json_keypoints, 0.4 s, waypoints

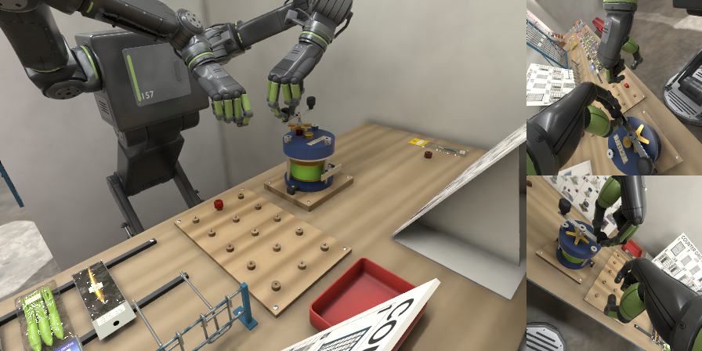R 384 22 173, 0 0 -100, 100 9 0, 13, tips 18 27 106, 18 67 108, 6 43 74, -10 40 66, -22 39 60. L 462 113 200, -5 3 -100, 10 100 2, 12, tips 15 -34 124, 24 -61 125, 6 -61 125, -10 -43 56, -22 -42 50. Base. Camera 920 -343 408, -67 55 -49, 66 75 -7
{"right": {"points": [383.7, 22.2, 293.4, 367.1, 20.8, 173.4, 400.4, 23.7, 173.4], "thumb": [17.7, 26.8, 106.4], "index": [17.5, 67.2, 108.1], "middle": [6.4, 43.4, 74.0], "ring": [-10.0, 40.3, 66.1], "little": [-21.6, 38.7, 59.7]}, "left": {"points": [468.4, 109.5, 319.9, 463.5, 128.7, 200.5, 460.4, 96.9, 199.8], "thumb": [15.3, -34.1, 123.7], "index": [24.0, -61.3, 125.3], "middle": [6.2, -60.6, 125.1], "ring": [-10.0, -43.0, 55.8], "little": [-21.9, -41.8, 50.5]}, "base": [0.0, 0.0, 0.000]}

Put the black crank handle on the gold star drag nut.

{"right": {"points": [383.9, 22.5, 294.0, 366.8, 21.1, 174.0, 400.9, 24.0, 174.0], "thumb": [17.6, 26.1, 106.5], "index": [17.2, 67.7, 108.0], "middle": [6.4, 43.7, 73.6], "ring": [-10.0, 40.2, 65.8], "little": [-21.2, 38.8, 59.0]}, "left": {"points": [467.7, 107.9, 319.1, 462.2, 121.2, 199.6, 460.2, 101.3, 199.1], "thumb": [17.6, -54.2, 115.7], "index": [21.3, -47.3, 120.3], "middle": [6.2, -52.0, 120.4], "ring": [-10.1, -43.2, 55.7], "little": [-21.6, -41.8, 50.4]}, "base": [0.0, 0.1, 0.000]}
